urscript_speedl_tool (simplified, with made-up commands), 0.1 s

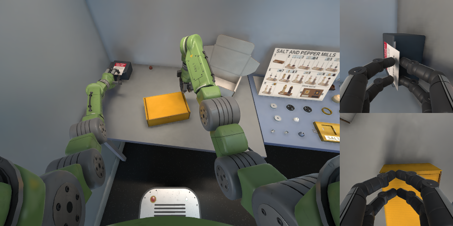R 86 589 534, 0 100 0, 21 0 -98, 0, tips 18 -7 146, 18 6 146, -18 7 146, -18 -6 146. L -351 647 721, 12 34 93, -4 94 -34, 6, tips 18 12 145, 18 -10 144, -18 -12 145, -18 12 145. Base. Head 0 57. Camera 724, 0 84 54, 100 0 0

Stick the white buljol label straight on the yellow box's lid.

right: speedl(in_tool([0.000, 0.000, 0.000, 0.00, 0.00, 0.00]), a=5)
right: rq_move(255)
right: set_thumb([0.000, 0.000, 0.000])
right: set_index([0.000, 0.000, 0.000])
right: set_middle([0.000, 0.000, 0.000])
right: set_ring([0.000, 0.000, 0.000])
left: speedl(in_tool([0.000, 0.000, 0.000, 0.00, 0.00, 0.00]), a=5)
left: rq_move(226)
left: set_thumb([0.000, 0.040, 0.015])
left: set_index([0.000, -0.052, 0.019])
left: set_middle([0.000, -0.053, 0.025])
left: set_ring([0.000, 0.044, 0.021])
set_base([0.000, 0.000, 0.00])
set_head([0.00, 0.00])
